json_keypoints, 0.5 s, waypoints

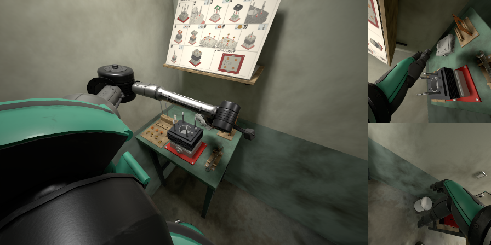R 378 -440 403, 0 0 -100, 100 0 0, 96, tips 15 -12 123, 21 106 124, 4 106 125, -13 107 122, -28 104 102. L 393 286 194, -13 47 -87, -89 -45 -11, 27, tips 58 -103 74, 26 -141 100, 4 -148 108, -17 -139 104, -41 -114 93. Base. Head 45 39. Camera 85 60 554, 51 54 -66, 70 -71 -4
{"right": {"points": [377.7, -440.3, 523.3, 319.6, -440.3, 403.3, 435.6, -440.3, 403.3], "thumb": [14.9, -12.0, 123.1], "index": [21.1, 105.6, 124.2], "middle": [3.9, 106.3, 125.3], "ring": [-12.6, 106.7, 121.6], "little": [-28.2, 104.4, 102.2]}, "left": {"points": [408.6, 229.1, 298.9, 372.4, 275.4, 191.7, 413.6, 296.4, 197.0], "thumb": [58.2, -102.8, 74.2], "index": [26.2, -140.5, 99.7], "middle": [4.5, -148.0, 107.6], "ring": [-17.2, -139.4, 103.5], "little": [-41.5, -113.8, 93.2]}, "base": [0.0, 0.0, 0.000], "head": [0.781, 0.687]}

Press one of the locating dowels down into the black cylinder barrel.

{"right": {"points": [377.8, -440.3, 523.3, 319.8, -440.3, 403.3, 435.8, -440.3, 403.3]}, "left": {"points": [408.0, 229.0, 298.5, 384.1, 281.6, 192.8, 401.9, 290.4, 195.1], "thumb": [33.4, -79.0, 95.2], "index": [29.2, -113.3, 119.9], "middle": [5.3, -38.7, 68.0], "ring": [-10.2, -37.4, 61.0], "little": [-21.9, -36.9, 57.6]}, "base": [0.8, 0.0, 0.000], "head": [0.783, 0.686]}
